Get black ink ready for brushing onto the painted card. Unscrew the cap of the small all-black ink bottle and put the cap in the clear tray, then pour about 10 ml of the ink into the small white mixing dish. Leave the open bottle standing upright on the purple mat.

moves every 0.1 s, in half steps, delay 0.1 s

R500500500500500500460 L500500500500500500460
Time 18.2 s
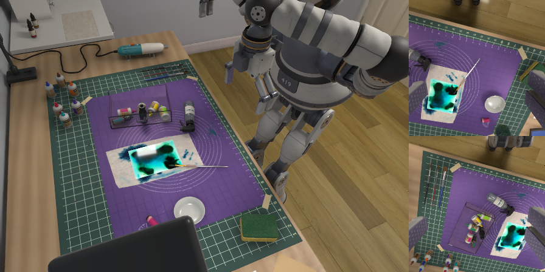C549 R496602477500600500559500419120e506577535 L531621397500600500559500419120e594577377

R495506496500510500460 L495504502504494500460
R487514489500524500460 L488512507513484502460
R475526479500546500460 L478524514525468503500
R466536470500568500460 L469534518537454507460
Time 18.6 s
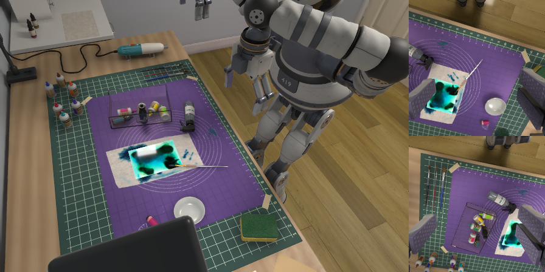C549 R493604475500600500547500412079e506577534 L529623399499600507566506426080e593579376

R459546462500582500466 L460542523545446509480
R452552456500586500500e488502470 L452548525547442510500
R449556455500586500500e485504463 L448552528547442510500
R447558454499586502500e485506462 L446552529547442510500e508550461
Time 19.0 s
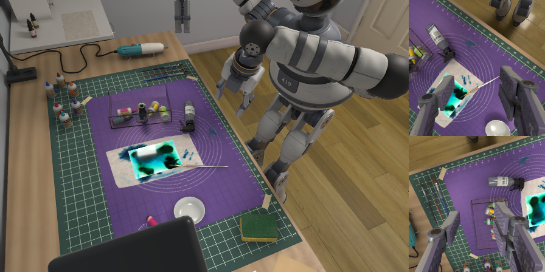C549 R485613468501600501495501400045e504577528 L520631403486594532587527459060e594585370

R447556454499586502500e488504461 L446552529547442510500e511550463
R449556455499586502500e488506456 L446552529547442510500e512550466
R447556454499586502500e488506452 L444552528547440510500e515544469
R447558454499586502500e489508450 L445552526547442510500
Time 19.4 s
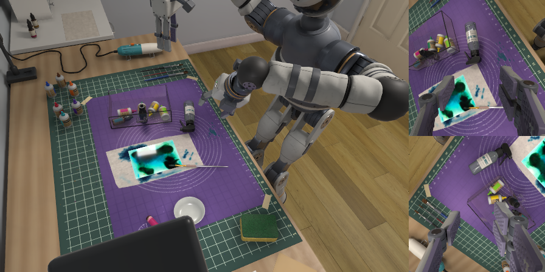C549 R475624459501600501443501418045e501578520 L510641409466580549593538503060e595594364

R447556454499588502500e488512447 L445550526547442510500
R447556454499586502500 L445550526546442511500
R447558454498586504500 L443550525547440510500
R447558454498586504500 L442548523548440510500
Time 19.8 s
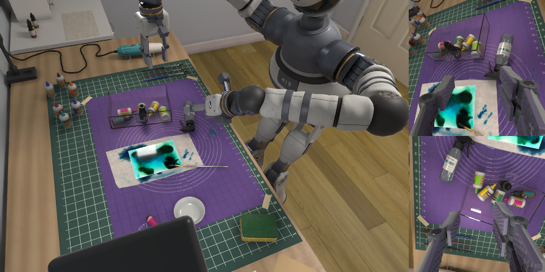C549 R465635451501600501408501461045e499580508 L499651414442562553581535547060e595600361

R451560456498588504500 L442546523547442510500
R451562458499586502500e489538441 L442544523546442511500
R460566464499588502500e487540449 L443540521547442510500
R469566472499586502500 L446536516547442510500
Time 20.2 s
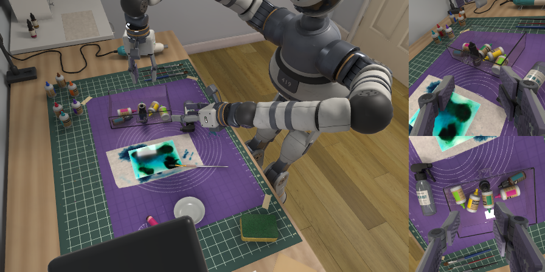C549 R457646443501600501401501516045e497587496 L488659418421543543555519582060e586601366

R481558480499576502500e508510461 L455526509539448508500
R490548488499560502500e527486455 L468522506530456506500
R493528496499540502500e530478461 L480512504520472505500
Re521482479 L492504503510486503500
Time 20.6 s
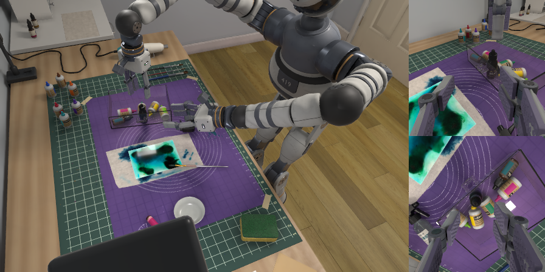C549 R454656440501600501416500555045e500587488 L481663419409531527529501596060e576603372

R498502499499506502500
hold
hold
R502518496
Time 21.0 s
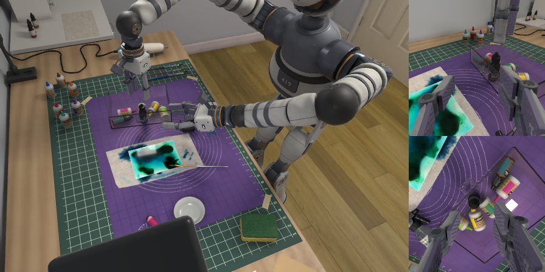C549 R454656440500600500418500557045e501586487 L481664419408531526527500596060e576604372

R502538492
R503558490
R502558492
R503550495e496516489
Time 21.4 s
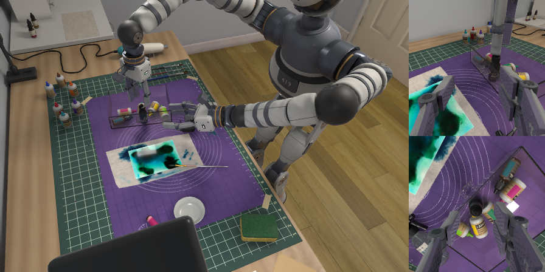C549 R454665439500600500418500557045e500589485 L481664419408531526527500596060e576604372

R501534498e502508487
hold
R500506500
hold
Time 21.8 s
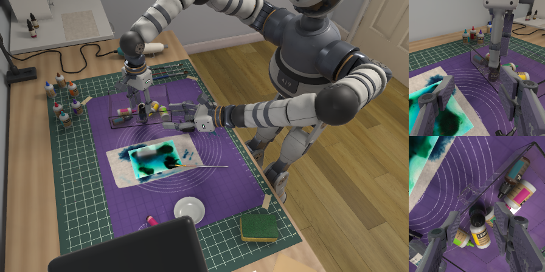C549 R454669439500600500418500557045e500590484 L481664419408531526527500596060e576604372

R500500500500500500467
hold
hold
hold
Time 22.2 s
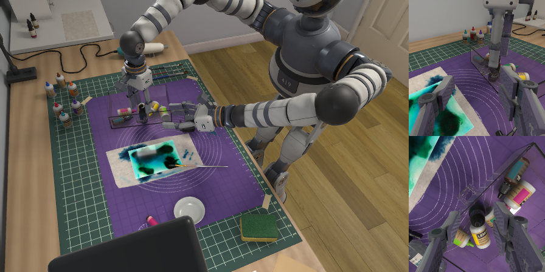C549 R454669439500600500418500557030e500590484 L481664419408531526527500596060e576604372

hold
hold
hold
hold
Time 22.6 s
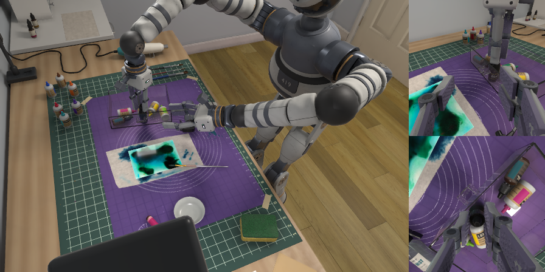C549 R454669439500600500418500557019e500590484 L481664419408531526527500596060e576604372

R500482500500500500490
R500458500e519478494
R499426502e529466487
R499406502
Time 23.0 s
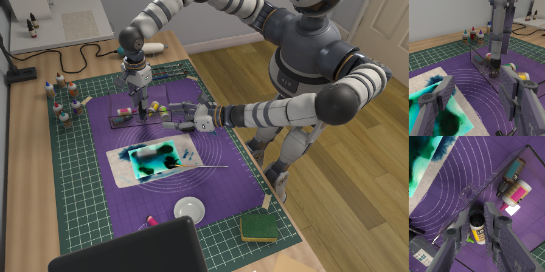C549 R454662439500600500418500557018e502587483 L481663419408531526527500596060e576604372

R504396495500500500500
R517404484
R541446458
R564496433e540490455
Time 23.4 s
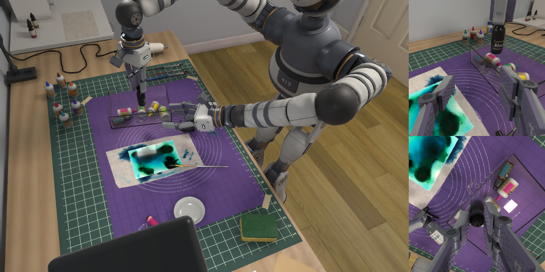C549 R457645436499600499418500557018e507582481 L481664420408531526527500596060e576604372

R580528423e551492441
R584530428e558488446
R582522447e557482461
R573514465e553478473
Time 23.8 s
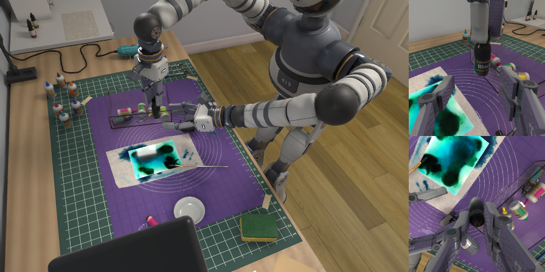C549 R472650423499600500418499557018e518580471 L481664420408531526527500596060e576604372

R554508480e542482483
R537502489e529486490
R518500495
R507500499
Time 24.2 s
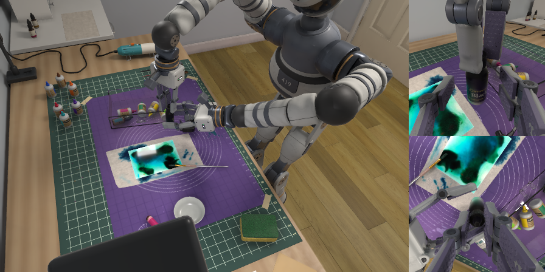C549 R480651420500600500418500557018e524577469 L481664419408531526527500596060e576604372

hold
hold
hold
L500500500500500500460
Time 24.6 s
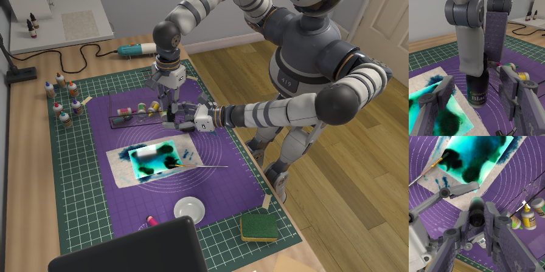C549 R481651420500600500418500557018e524577469 L481664419408531526527500596060e576604372

L500500500500500500460
L500500500500500500460
L500500500500500500462
hold
